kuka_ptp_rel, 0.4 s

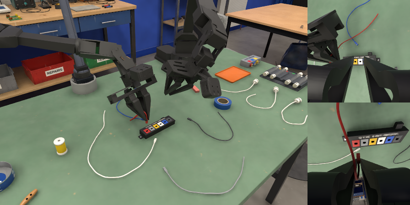R joints 69 45 58 -34 59 77, 374 69 870, 57 15 -81, -12 99 9, 5. L joints 33 23 84 30 84 22, 367 155 922, -39 -33 -86, 0 93 -36, 16. Camera 816 -196 1268, -69 46 -56, 54 84 1

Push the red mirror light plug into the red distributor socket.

R: PTP_REL {A1 -0.45, A2 2.11, A3 -0.34, A4 -0.77, A5 -0.95, A6 1.62}
R: GRIP(0.5)
L: PTP_REL {A1 3.27, A2 -6.26, A3 5.50, A4 -15.77, A5 -6.07, A6 -20.48}
L: GRIP(15.8)
